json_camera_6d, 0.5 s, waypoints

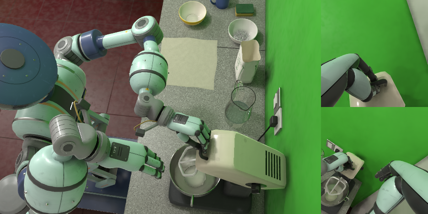R -60 133 745, 7 43 90, 99 10 -13, 96, tips 15 -12 123, 21 106 124, 4 106 125, -13 107 122. L 129 126 926, 54 72 43, -74 17 65, 0, tips 15 -44 122, 21 -51 123, 5 -40 121, -12 -43 118. Camera 1360, -7 -43 -90
{"right": {"position": [-0.060, 0.133, 0.745], "rotation": [0.147, -0.897, 0.416, 0.987, 0.103, -0.127], "gripper": 0.096, "thumb": [0.015, -0.012, 0.123], "index": [0.021, 0.106, 0.124], "middle": [0.004, 0.106, 0.125], "ring": [-0.013, 0.107, 0.122]}, "left": {"position": [0.129, 0.126, 0.926], "rotation": [-0.396, 0.676, -0.621, -0.740, 0.166, 0.652], "gripper": 0.000, "thumb": [0.015, -0.044, 0.122], "index": [0.021, -0.051, 0.123], "middle": [0.005, -0.040, 0.121], "ring": [-0.012, -0.043, 0.118]}}

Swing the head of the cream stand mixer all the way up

{"right": {"position": [-0.060, 0.133, 0.745], "rotation": [0.148, -0.898, 0.415, 0.986, 0.103, -0.128], "gripper": 0.096, "thumb": [0.015, -0.012, 0.123], "index": [0.021, 0.106, 0.124], "middle": [0.004, 0.106, 0.125], "ring": [-0.013, 0.107, 0.122]}, "left": {"position": [0.154, 0.115, 0.894], "rotation": [-0.377, 0.670, -0.639, -0.785, 0.135, 0.605], "gripper": 0.000, "thumb": [0.021, -0.081, 0.099], "index": [0.019, -0.031, 0.112], "middle": [0.006, -0.035, 0.117], "ring": [-0.011, -0.042, 0.119]}}
